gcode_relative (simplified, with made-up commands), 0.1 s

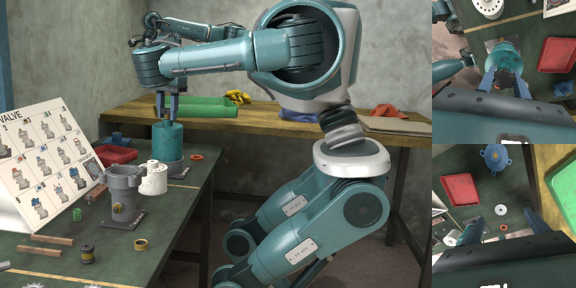R 530 -323 875, 0 0 -100, -14 -99 0, 85. L 405 -96 812, 0 1 -100, 90 -43 0, 38. Base. Camera 77 1071 1057, 14 -95 -26, -99 -16 5

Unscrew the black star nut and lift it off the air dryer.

T2 G91 G1 X-1.4 Y0.4 Z1.0 A-0.4 B-0.2 C-0.4 S50.5
